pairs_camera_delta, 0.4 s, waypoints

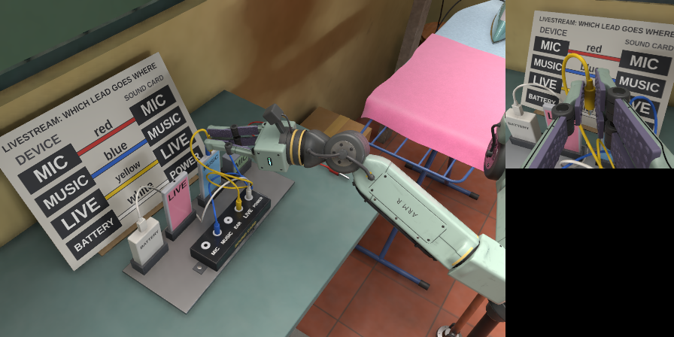R -68 -52 848, -93 -9 36, 32 -69 65, 11. Base. Camera 810, 1 -71 -71

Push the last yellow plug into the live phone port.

position x=-68 y=+43 z=+9 rotation rx=-0.4 ry=-0.7 rz=+0.2 grip=-11 | base forward=+0 left=+0 turn_left=+0.0
